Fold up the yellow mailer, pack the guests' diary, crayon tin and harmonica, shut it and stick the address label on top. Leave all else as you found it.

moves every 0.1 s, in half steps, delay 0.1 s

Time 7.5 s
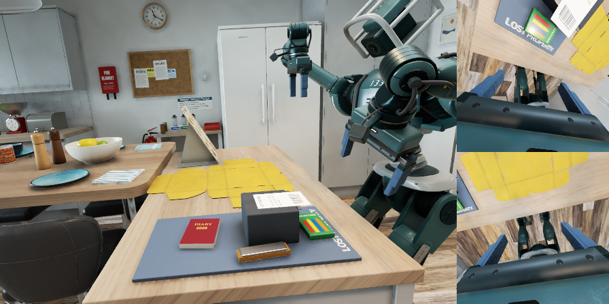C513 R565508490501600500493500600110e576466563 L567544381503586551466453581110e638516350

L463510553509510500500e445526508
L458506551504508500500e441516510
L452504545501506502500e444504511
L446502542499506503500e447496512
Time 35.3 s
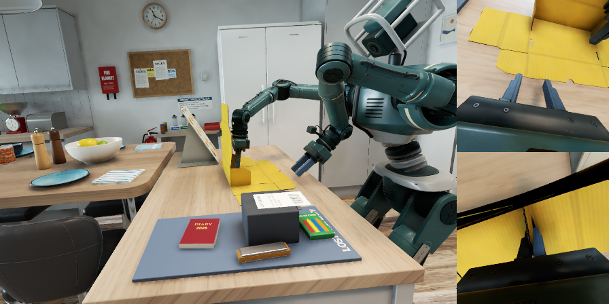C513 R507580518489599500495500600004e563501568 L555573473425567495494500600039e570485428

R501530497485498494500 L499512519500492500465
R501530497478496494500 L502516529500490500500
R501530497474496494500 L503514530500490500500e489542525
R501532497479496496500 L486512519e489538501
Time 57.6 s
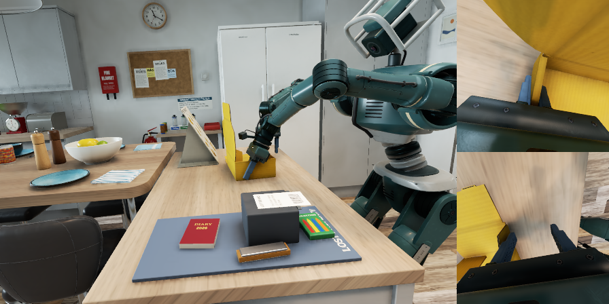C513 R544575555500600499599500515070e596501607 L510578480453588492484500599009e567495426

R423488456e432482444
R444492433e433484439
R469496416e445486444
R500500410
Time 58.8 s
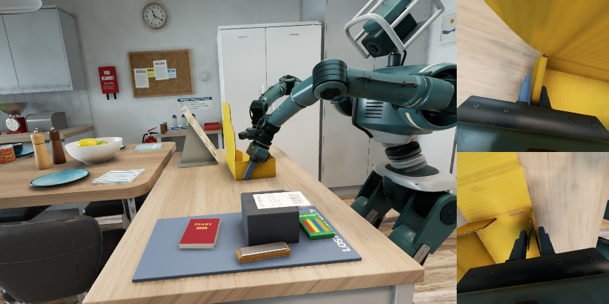C513 R534573531500600500599500515015e576496589 L510578480453588492484500599009e567495426

hold
hold
R493502499498500501521
hold
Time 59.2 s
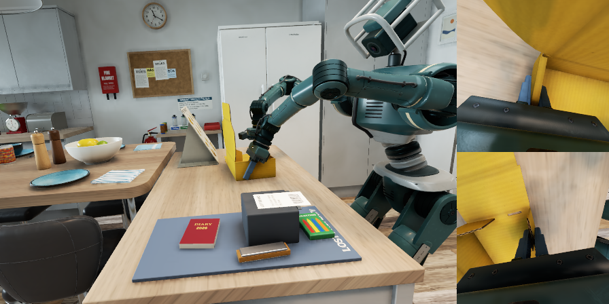C513 R534573531501600500599499515011e576496589 L510578480453588492484500599009e567496426

R496502500
hold
R498500501
R495466503
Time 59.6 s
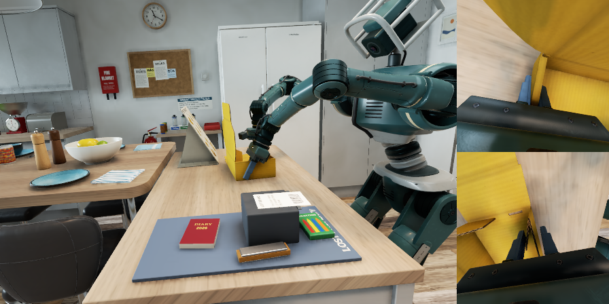C513 R534573531500600499599500515031e576496589 L510578480453588492484500599009e567495426

R491424509500498500500e516466507
R482420533493486504500
R472448560482468508469
R465480584472456511500
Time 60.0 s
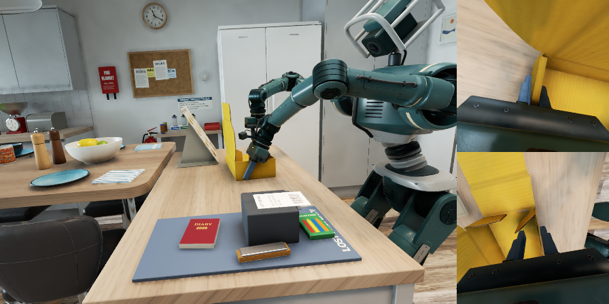C513 R530559537497600493597504525026e582493595 L510578480453588492484500599009e567495426

R462498592468450513500
R467510592468448513500
R473516591467446514500
R478518588467446514500
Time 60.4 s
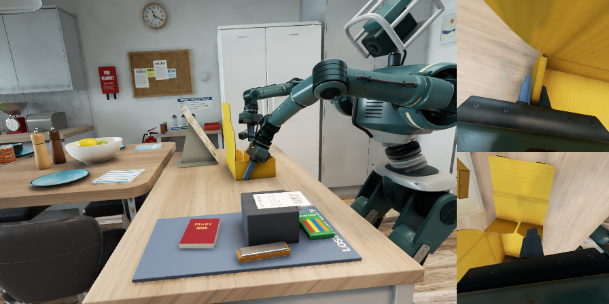C513 R524559555495595468581523555000e594502606 L510578480453588492484500599009e567495426

R479520585467446514500
R479520585467446514500e494522497
R480520582469448515500 L498520501499500507500
R477528570473454513500 L498520501505500509500
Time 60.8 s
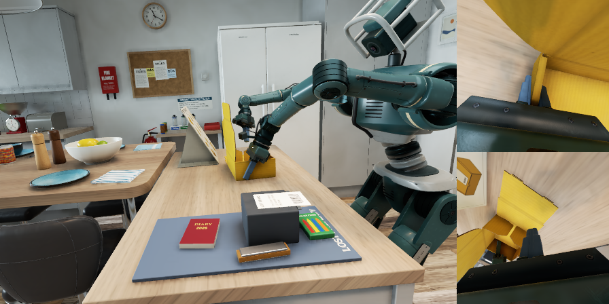C513 R520563573502584445553545572000e593508606 L510578480453588492484500599009e567495426

R477540557478460510500 L497520502512500509500
R474558540485474506500 L497518502517500509500
R473574522493488504500 L498518501519498510500
R482564496 L498518501514498508500
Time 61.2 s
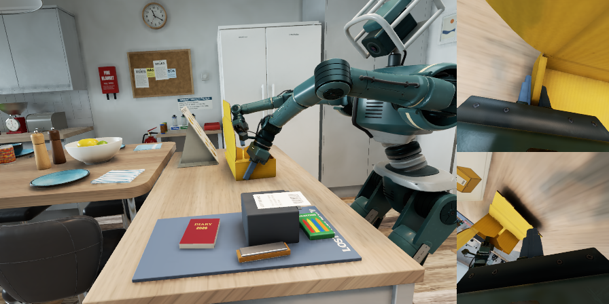C513 R515573582510576436536557573000e580517595 L510577480451587502484489598009e567496420

R493534472
R501508456 L497518502501498506500
R505498451
R503484457
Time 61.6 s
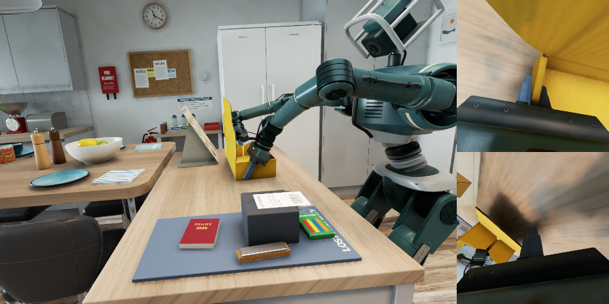C513 R515577574510577436536557574000e582518597 L510577480451587504484487598009e567496419

R502470462e518472515
R502454462501500502500 L497518502496498505500
R501446461503500501540 L497518502491498505500
R497444458507498508540 L497518502487498505500
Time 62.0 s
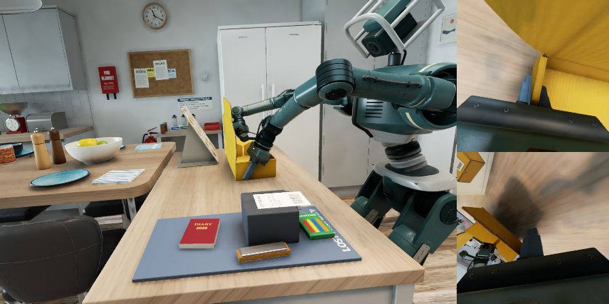C513 R516568566509577437535556575000e585512600 L510577480451587502484489598009e567496420

R492444454512494514540 L498518501486500503500e498500533
R485454458520490523540 L498518501486500503500
R478466462529488532538 L498518501484500504500
R474476462535486538500
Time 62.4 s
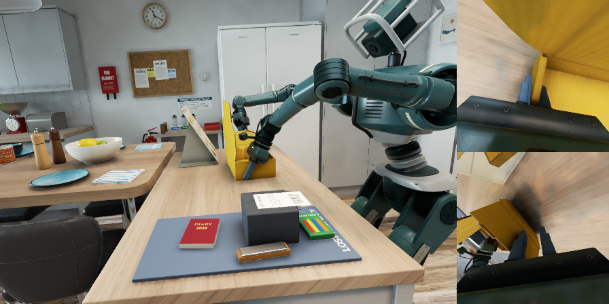C513 R514559557499586449522549584036e587506602 L510577480452588495484497599009e567495425

R471480461536486539500
R471484461534486540500e500470496 L498516501497500506500
R471486461534486540500
R472490458535486538500
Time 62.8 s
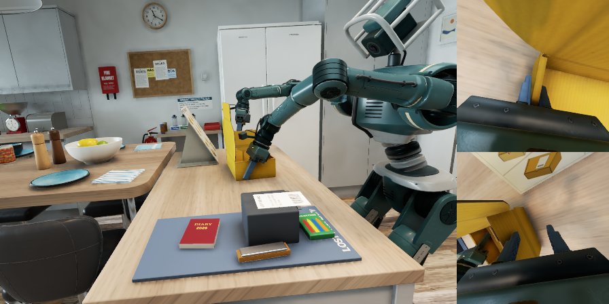C513 R509555549477593472501529596055e587500601 L510577480453588493484500599009e567495426

R471494457535486538500
R472502454531488535500
R477512451527488531500
R483528454519492521500
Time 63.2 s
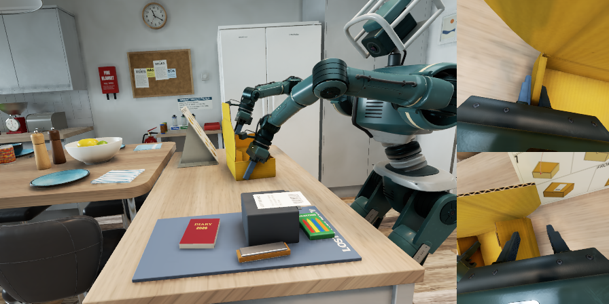C513 R504554540455589490487505599055e583497597 L510577480453588492483500599009e567495426

R492546461510496510500
R496560477e481512483
R498568492501500502500e488516491
R497570504
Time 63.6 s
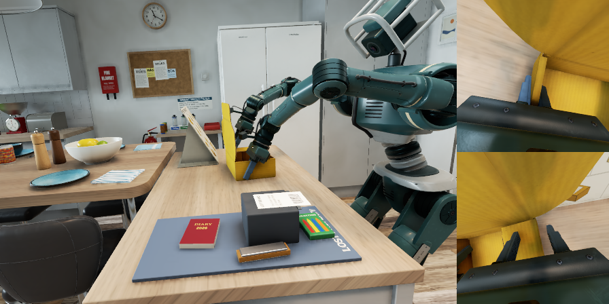C513 R503565534450586493485499599056e579499593 L510577480453588492483500599009e567495426

R498570508499500498480
R499564510
R500556512502502499460
R499534510502502499460
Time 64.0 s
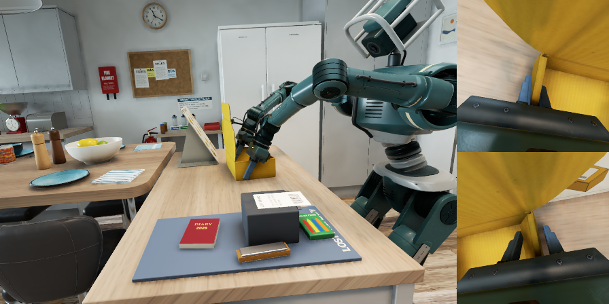C513 R503576535450586492485500599035e577504593 L510577480453588493484500599009e567495426

R499514510502500499466
R496510514
R499510510
R499506498
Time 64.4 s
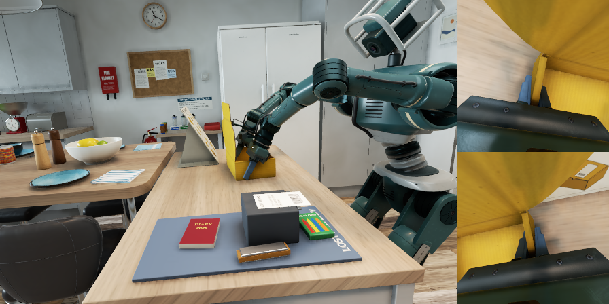C513 R503576536450586491485501599009e578505593 L510577480453588492484500599009e567495426

R501504497
hold
hold
R501512497501500497508
R501520497
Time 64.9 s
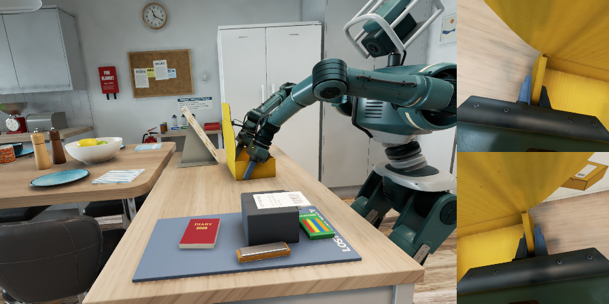C513 R503576536450586492485500599009e578505593 L510577480453588492484500599009e567495426

R501530497
R501536497
R501540497
R501544497e489510488
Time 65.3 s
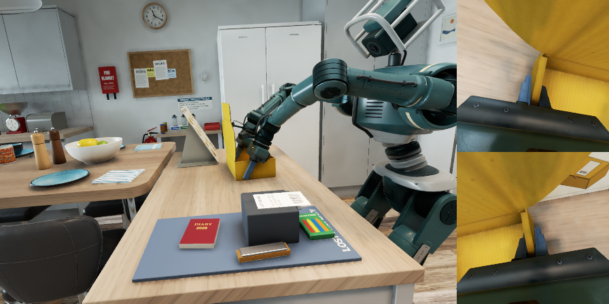C513 R503578536450586492485500599010e578506593 L510577480453588492484500599009e567495426

R501550497501502497508
R499554498
R499554498
hold
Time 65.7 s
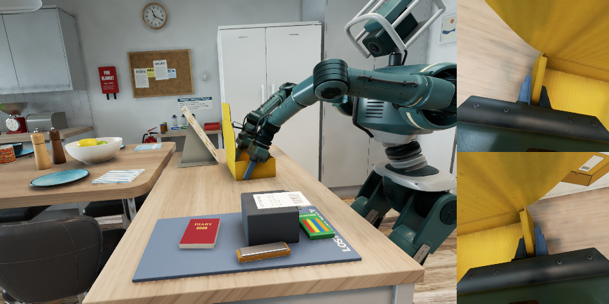C513 R503579536452587492485500599010e577505592 L510577480453588493484499599009e567495426

hold
R496552497500500504500
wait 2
R499522498501500502490 L496502500497500504500
R500496496500500500500 L498490497499500503500
R508486477499502503500 L502484478501502502500
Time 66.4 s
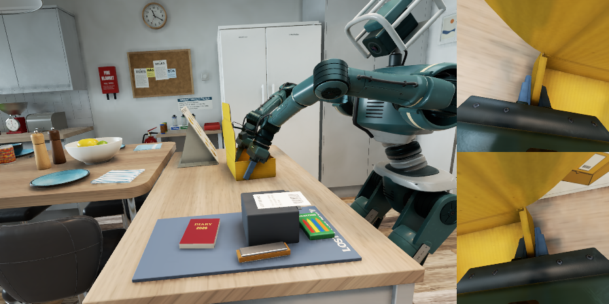C513 R503579536453588493484500599010e577505592 L510577480453588492484500599009e567495425

R519484457499504503500 L509482458501504502500
R528488448500504500500 L516488447502506499500
R527494446500504500500e481488474 L516494447e513476449
R526496449500504500500 L515494450502506499500
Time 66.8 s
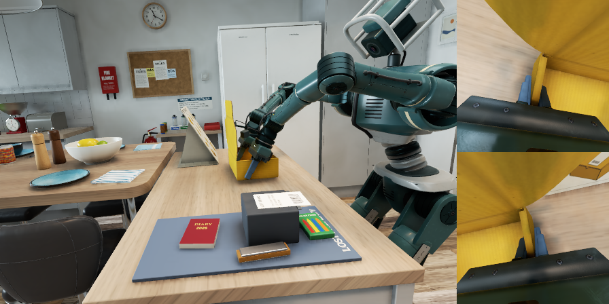C513 R507577528452588494488500599009e574503589 L512575471452587494487500599009e569490415

R528494448500504500500 L515494450502506499500
R527494446500504500500 L517494449502506499500e515498441
R524498450500504500500 L514496451e514512439
R516508468 L509506472500504500500e508514461
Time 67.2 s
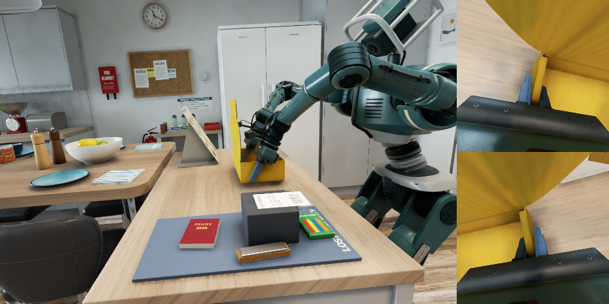C513 R513575518452588497492500600009e570502582 L515574460452587496491499600009e572489403

R507518487 L504516491e499518487
R502524499 L499522503e495516503
R500524500 L499522503502500499500
R501516497 L499514503
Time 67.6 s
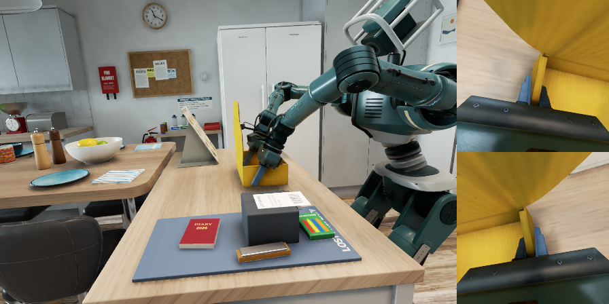C513 R514578515452588497493500600009e569503581 L516577457452587496492500600009e572492402

hold
L499506503
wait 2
R499506498501500502500 L498504501501500502500
R499504498500500500521 L496502500501500502521
